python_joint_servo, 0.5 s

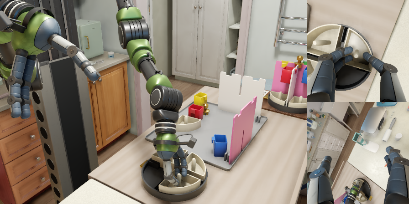R joints 30 18 121 43 -75 119, 631 -432 443, 65 -21 -73, -68 -59 -44, 126, tips 0 -75 146, 12 74 147, -12 74 147. L joints -30 36 38 25 -39 117, 656 -108 63, 24 12 -96, 30 -95 -4, 23, tips 0 21 145, 12 -20 146, -12 -20 147. Torso joints 826. Base. Camera 1049 -656 629, -60 68 -43, 76 65 -3
right.servo_j([0.523, 0.318, 2.104, 0.746, -1.309, 2.072])
right.gripper.move(0.126)
right.move_thumb(0.000, -0.075, 0.146)
right.move_index(0.012, 0.074, 0.147)
right.move_middle(-0.012, 0.074, 0.147)
left.servo_j([-0.521, 0.637, 0.666, 0.431, -0.687, 2.042])
left.gripper.move(0.023)
left.move_thumb(0.000, 0.021, 0.145)
left.move_index(0.012, -0.020, 0.146)
left.move_middle(-0.012, -0.020, 0.147)
torso.move(0.826)
base.move(0.000, 0.000, 0.000)

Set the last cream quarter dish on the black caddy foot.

right.servo_j([0.522, 0.317, 2.107, 0.745, -1.310, 2.073])
left.servo_j([-0.513, 0.407, 1.187, 0.251, -0.886, 2.285])
left.gripper.move(0.024)
left.move_thumb(0.000, 0.020, 0.145)
